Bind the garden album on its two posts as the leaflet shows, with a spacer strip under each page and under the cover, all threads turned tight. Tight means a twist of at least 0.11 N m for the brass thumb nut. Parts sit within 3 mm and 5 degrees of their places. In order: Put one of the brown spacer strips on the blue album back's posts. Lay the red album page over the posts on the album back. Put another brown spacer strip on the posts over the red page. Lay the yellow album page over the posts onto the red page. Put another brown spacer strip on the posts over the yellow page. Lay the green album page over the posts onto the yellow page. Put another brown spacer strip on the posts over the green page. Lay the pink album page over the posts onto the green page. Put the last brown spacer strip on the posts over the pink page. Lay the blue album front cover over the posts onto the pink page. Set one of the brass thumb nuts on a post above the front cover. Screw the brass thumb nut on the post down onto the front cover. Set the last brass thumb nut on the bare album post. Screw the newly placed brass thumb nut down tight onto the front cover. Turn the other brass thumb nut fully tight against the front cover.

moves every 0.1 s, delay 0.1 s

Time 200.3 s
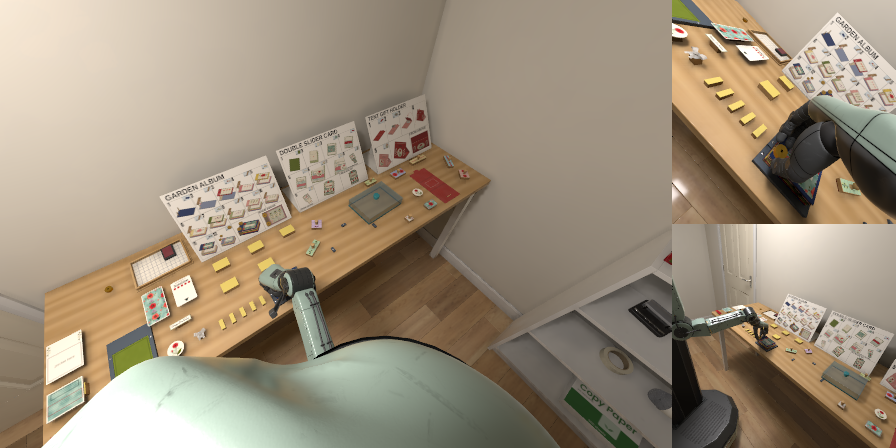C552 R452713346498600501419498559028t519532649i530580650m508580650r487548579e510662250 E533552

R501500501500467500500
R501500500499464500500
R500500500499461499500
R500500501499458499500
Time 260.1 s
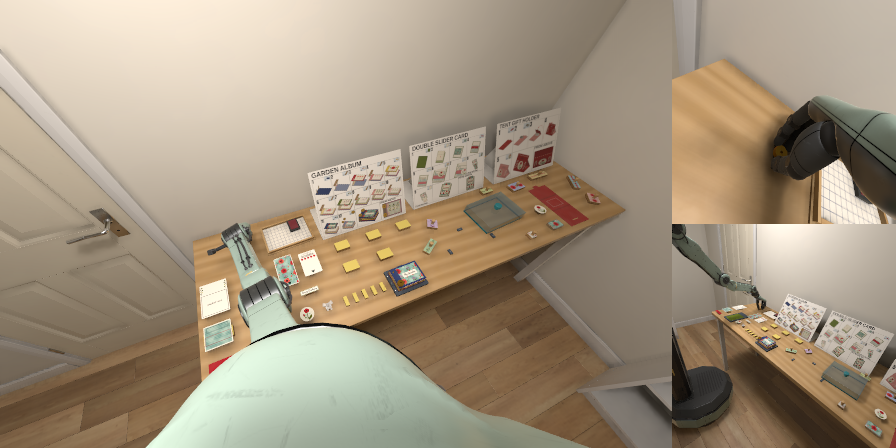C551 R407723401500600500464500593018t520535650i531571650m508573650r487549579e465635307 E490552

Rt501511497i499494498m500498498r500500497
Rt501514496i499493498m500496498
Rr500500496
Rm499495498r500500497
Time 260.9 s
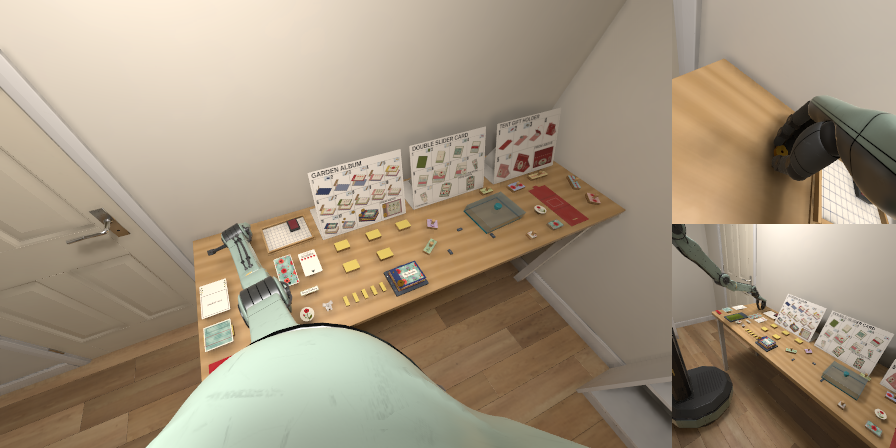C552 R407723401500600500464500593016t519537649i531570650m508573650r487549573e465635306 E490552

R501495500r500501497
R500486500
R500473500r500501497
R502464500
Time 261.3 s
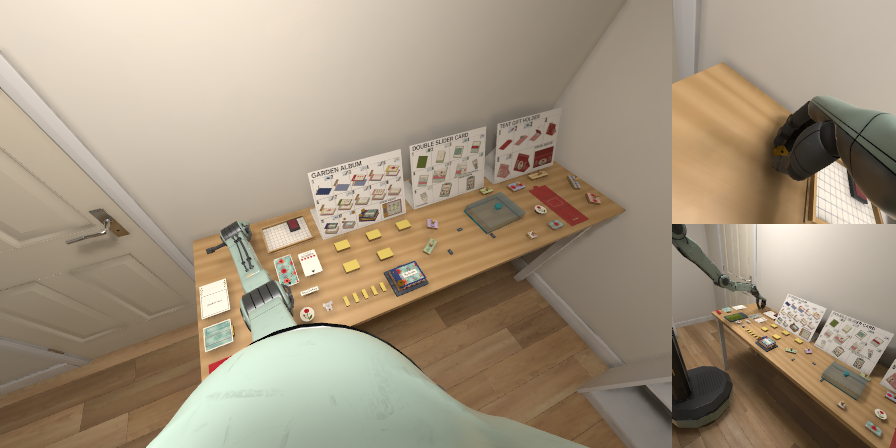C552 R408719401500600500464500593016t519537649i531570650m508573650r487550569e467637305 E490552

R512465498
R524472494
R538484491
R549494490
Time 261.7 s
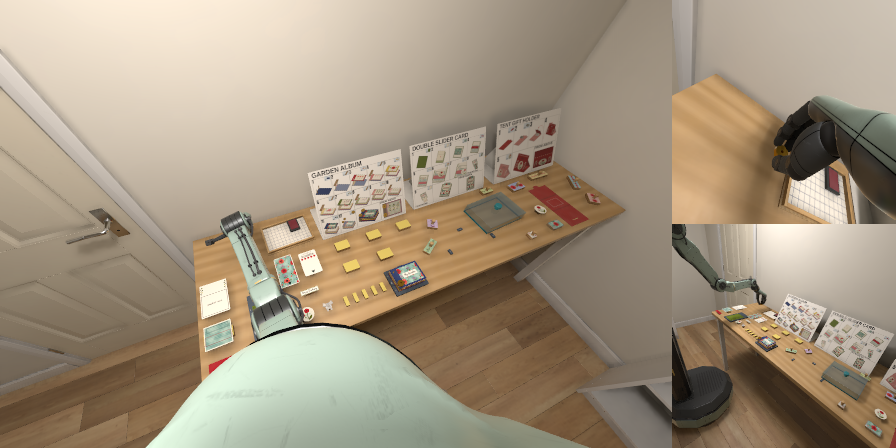C552 R415705399500600501464499593016t519537649i531570650m508573650r487551568e472643299 E490552

R554499489
R554501488
R554501488499500500500
R555501488
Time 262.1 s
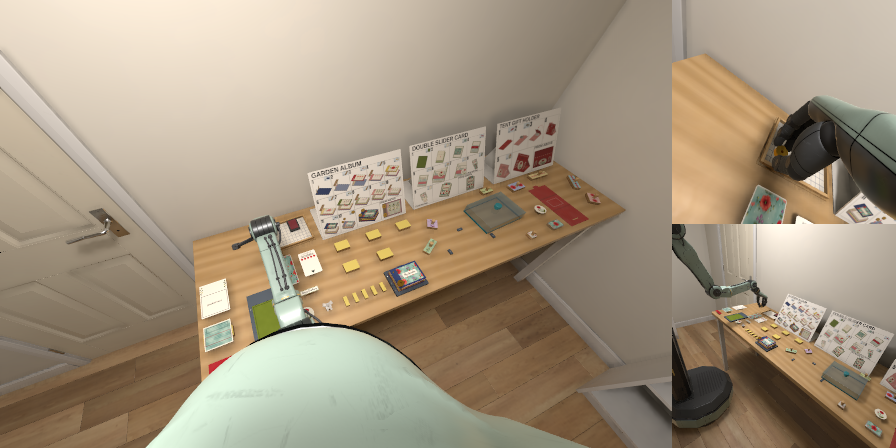C552 R438704394500600501464499593016t519537649i531570650m508573650r487551568e485652289 E490552

R555501489
R555501488
R554500488
R553501488
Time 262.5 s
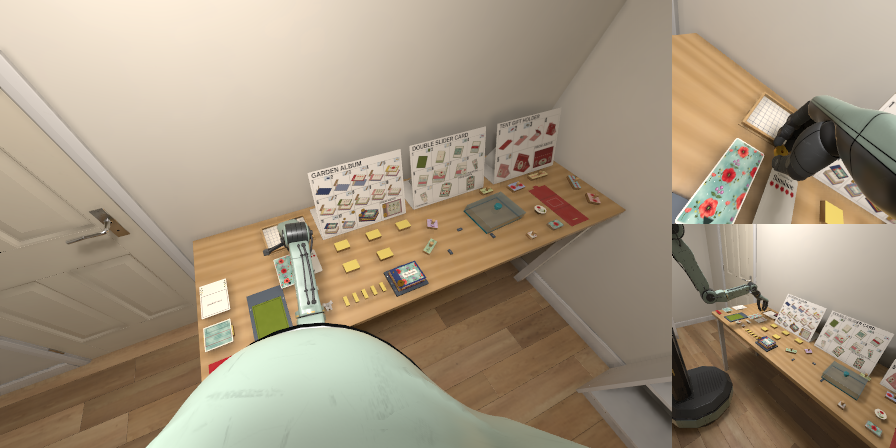C552 R463704388499600500464499593016t519537649i531570650m508573650r487551568e495657279 E490552

R554501489
R554500489
R553500489
R553501488t502511498r500501499
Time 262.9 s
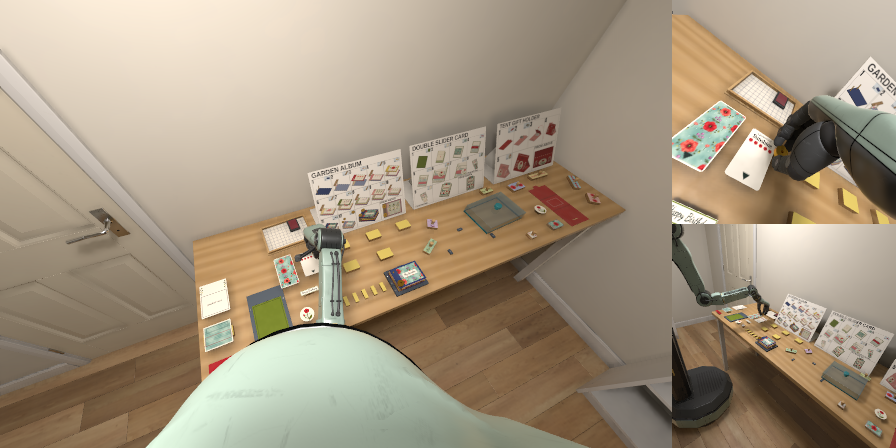C552 R487704383499600500464499593016t519537649i531570650m508573650r487551568e502659272 E490552

R553500489
R553500489
R554500488
R554500488
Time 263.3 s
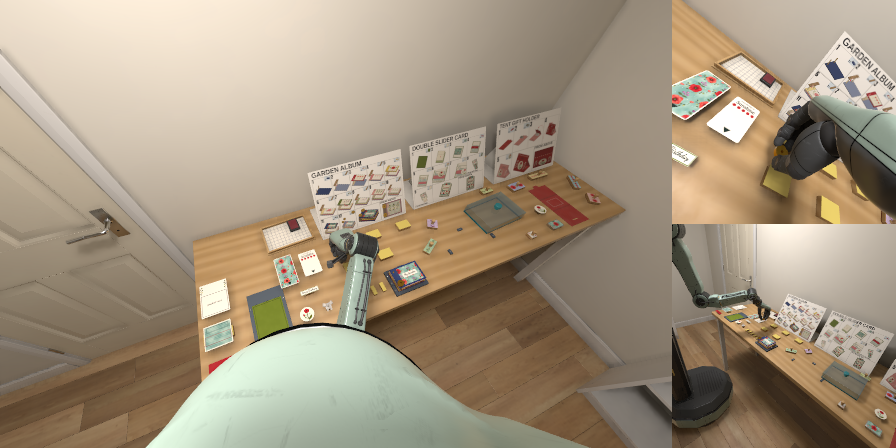C552 R511704378499600500464499593016t519537649i531570650m508573650r487552567e507660269 E490552

R553500489
R553500489
R553500488
R553500489
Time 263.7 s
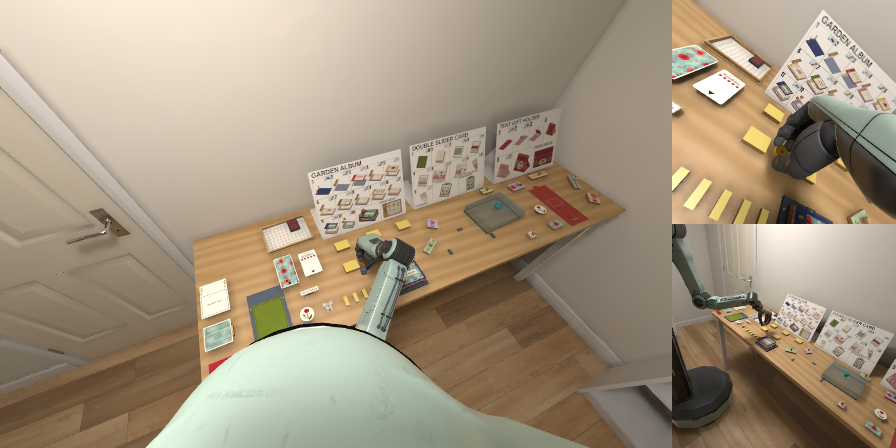C552 R535704373499600500464499593016t519537649i531570650m508573650r487552567e513659270 E490552

R550500489
R545500490
R534505493
R523510496
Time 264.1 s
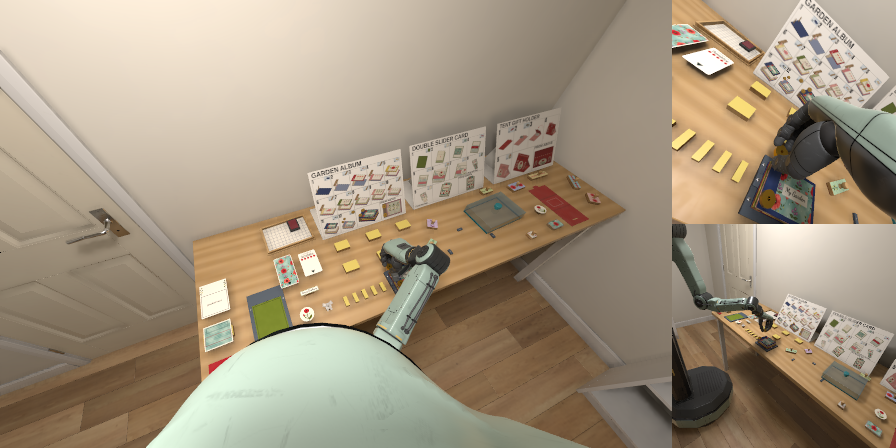C552 R556704368499600500464499593016t519537649i531570650m508573650r487552567e521657273 E490552

R511513497
R503511499500500499500
R500506500
hold
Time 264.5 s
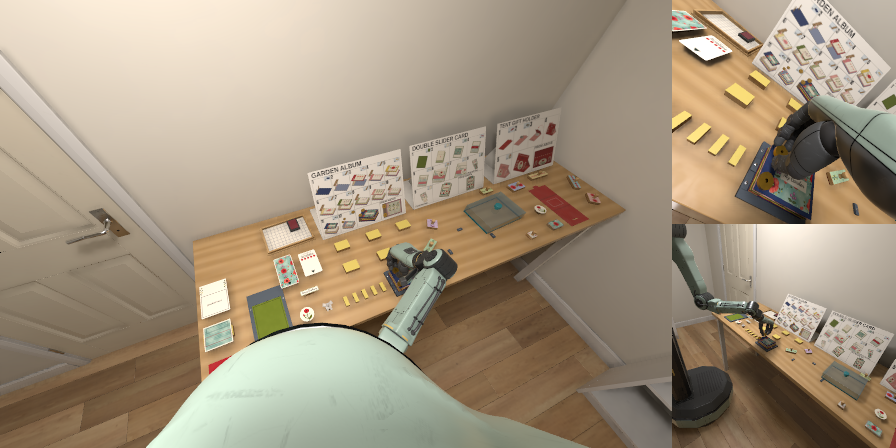C552 R561709367500600500464500593016t519537649i531570650m508573650r487552567e523657273 E490552

hold
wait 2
R498502502500499500500
R496503503
hold
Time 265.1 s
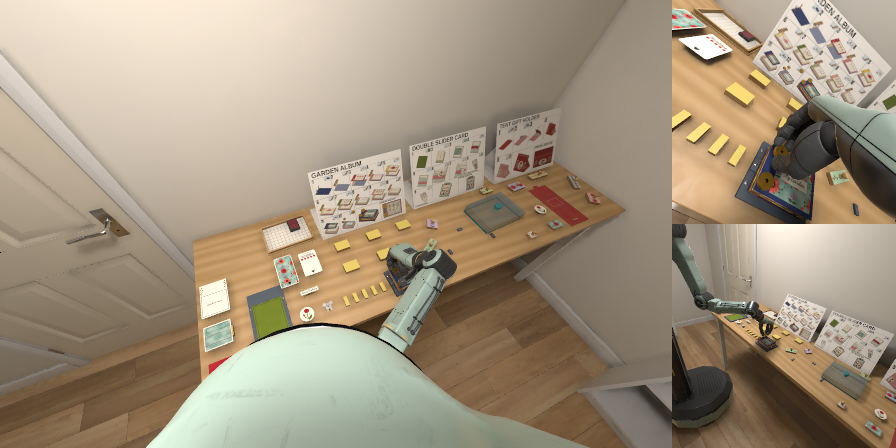C552 R561710367500600500463500593016t519537649i531570650m508573650r487552567e523657274 E490552

R499500501
hold
hold
hold
R501501500t503513496i498493497m500493497
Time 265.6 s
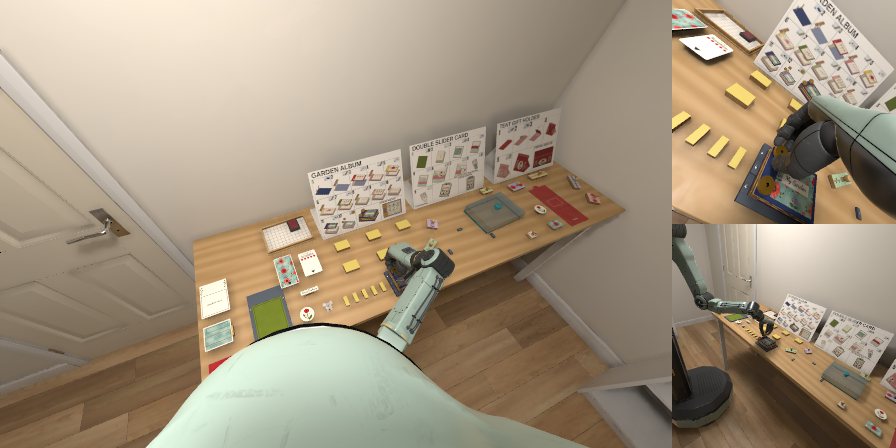C552 R560710368500600500463500593016t519537649i531570650m508573650r487552567e523657274 E490552

hold
R501501500
R501502500t502512497i499494498m499495498
R500502501t502510498i499495499
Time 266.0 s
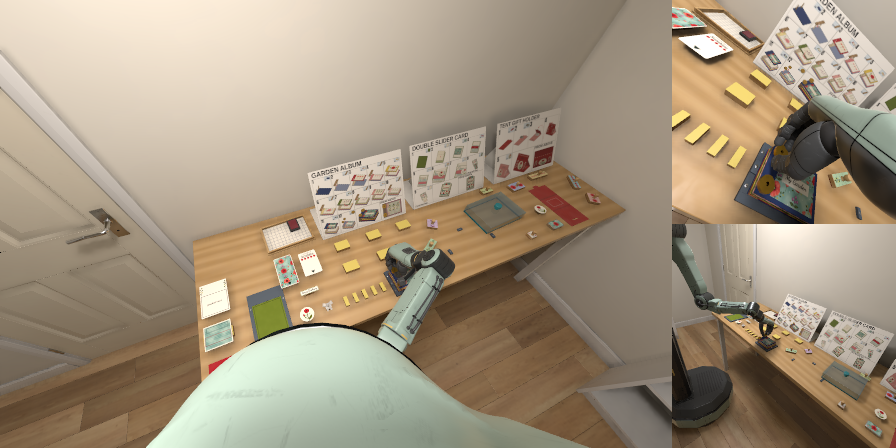C552 R560711368500600500463500593015t520537649i530570650m508572649r487552567e523656274 E490552

R499501501
R498501499
Rt501512497i499494498
R500502499t501513497i499493498
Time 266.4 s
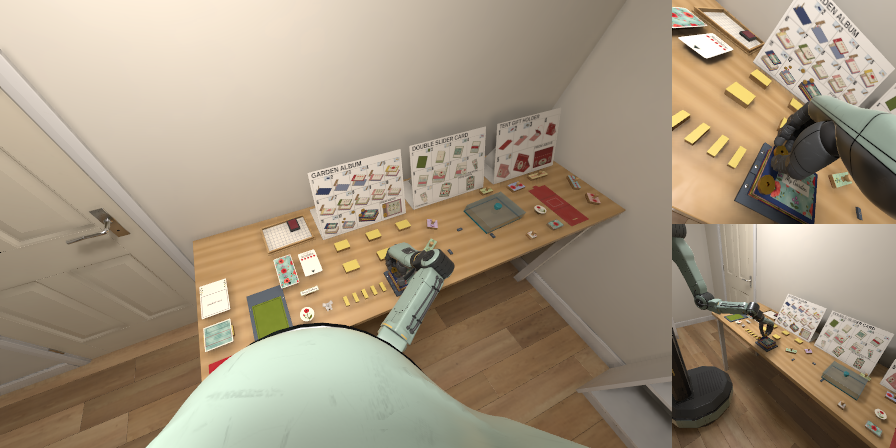C552 R560711368500600500463500593016t520536649i530571650m507572649r487552567e523657274 E490552

R501501500
R501502500
R500503500500502500500
R500502501500514500500t501510497i499494498
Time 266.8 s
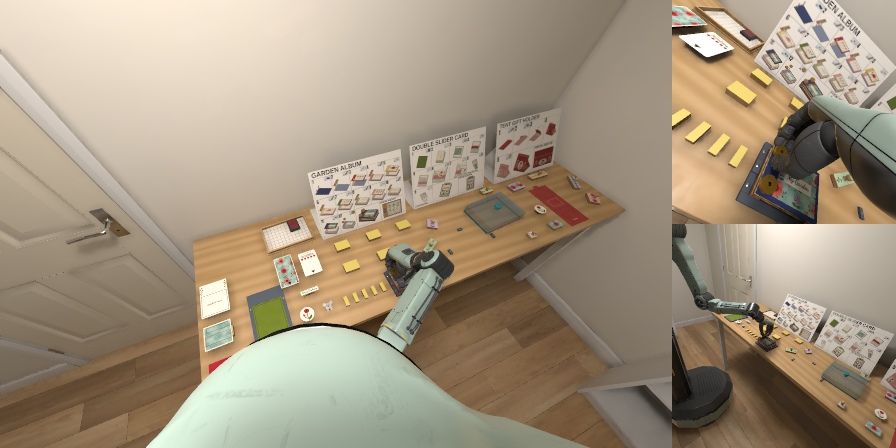C552 R560712368500600500463500593015t520537649i531571650m507573649r487552567e523657274 E490552

R500502501500527500500t501511497
R500501500500532500500t501513497i499493498m500494498
R500501500500532499500t501514497
R501502500500530499500t502514496
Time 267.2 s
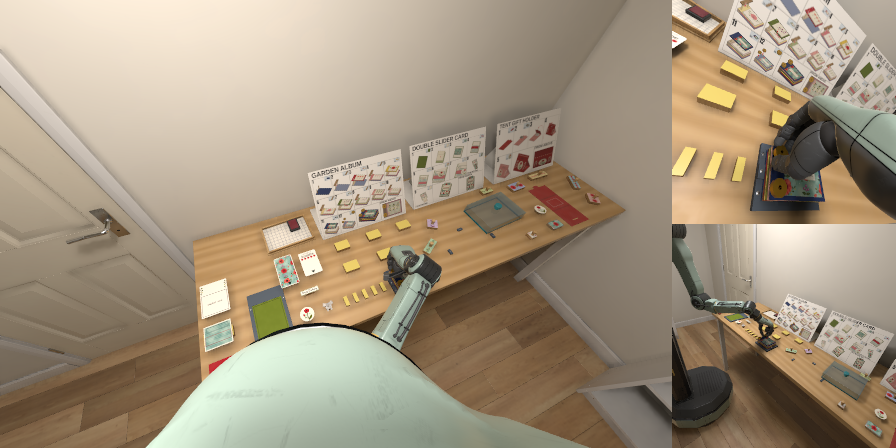C552 R560712368499600500502500600015t519537649i531570650m507572649r487552567e517659268 E490552

R501501500500528500500m500494497
R500501500500526500500
R500501501500526499500
R500501500500526499500
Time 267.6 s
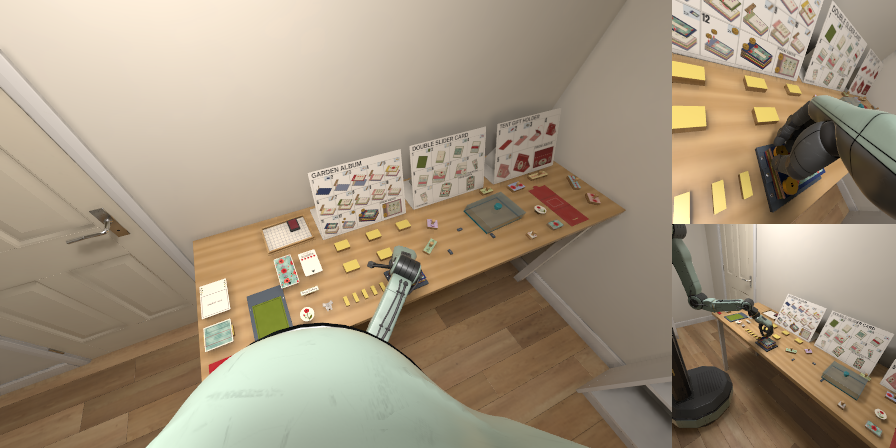C552 R560712368499600500543500590015t519537649i531570650m508572649r487552567e512661264 E490552

R500501500500526499500
R500501500500527499500
R501501500500527500500
R501501500500529500500
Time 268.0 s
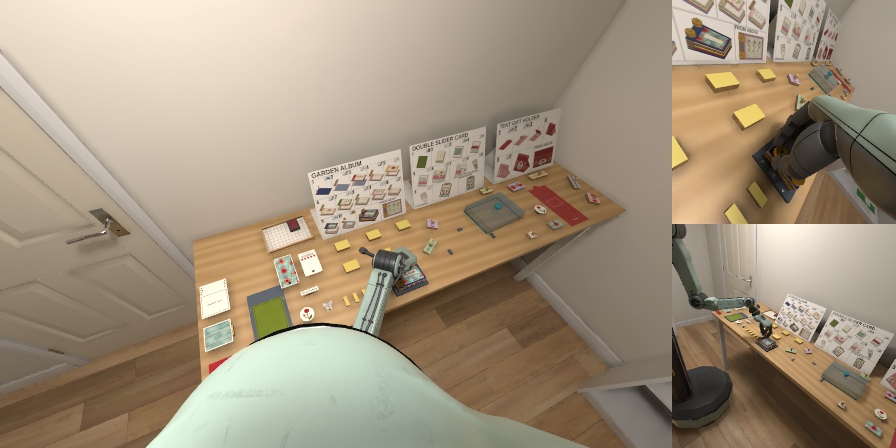C552 R560712368500600501576500565015t519537649i531570650m508572649r487552567e509661264 E490552

R500501500499531500500
R500501500499532500500
R501501501499534500500
R501501500500536500500
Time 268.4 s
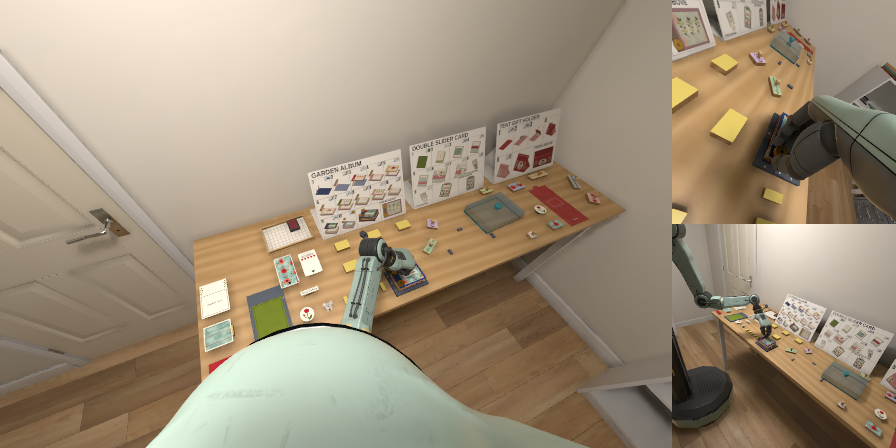C552 R560713368500600500597500522015t519537649i531570650m508572649r487552567e509659272 E490552

R501501500500538500500
R500501500499539501500
R500501500499539501500
R500501500499539501500
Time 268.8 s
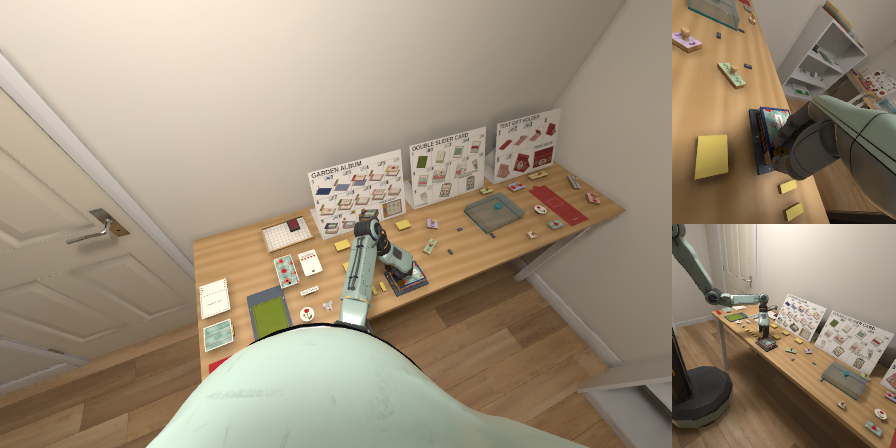C552 R561713368500600501593500464015t519537649i531569650m508572649r487552567e511653288 E490552

R500501500499536501500
R500501500499522501500
R500500500499508501500
hold
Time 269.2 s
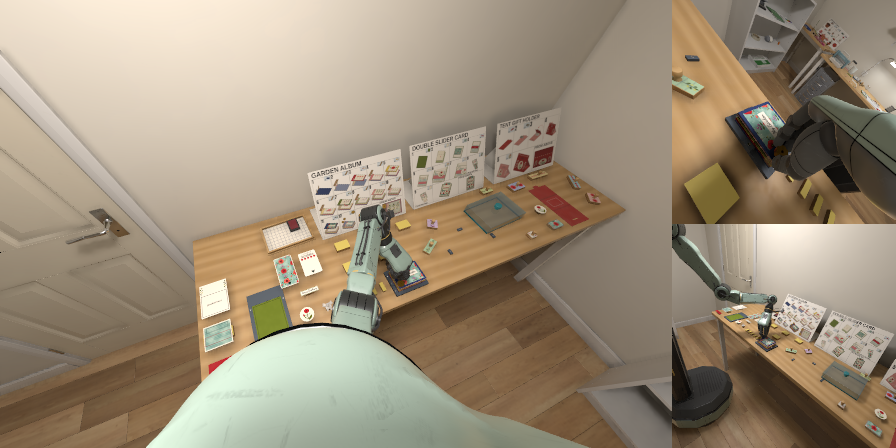C552 R561712368501600500570500429015t519537649i531569650m508573649r487552567e516644303 E490552

hold
Rt502510497i499495498m500496498
Rt501503499i500498499m500498499
Rt500499500i500501500m500501500
hold
Ri500501500m500501500
Rt500499500i500501500m500501500
Rt500497500i500503500m500503500
Rt500494500i500508500m500507500r500499504
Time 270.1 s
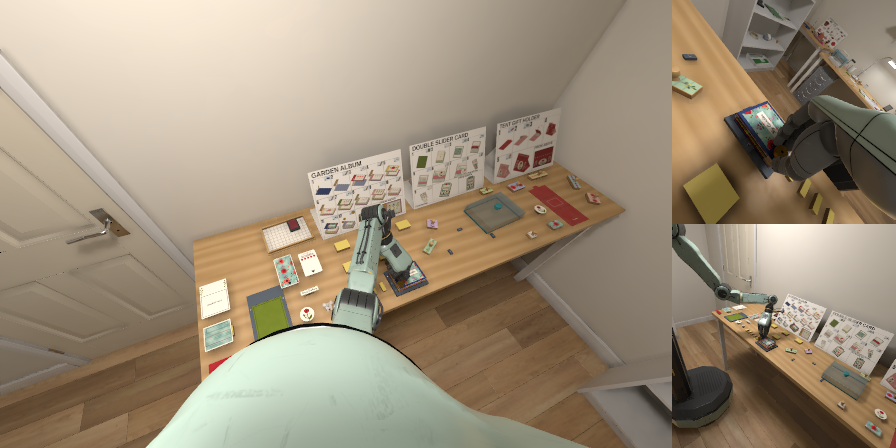C552 R561713368500600500570500428019t519535649i531571650m508574649r487552567e516644304 E490552

Rt501497500i499508500m500505501r500497507
Rt501500500r500497509
R500500500500497499500i500502500r500498508
R500501500500482499500
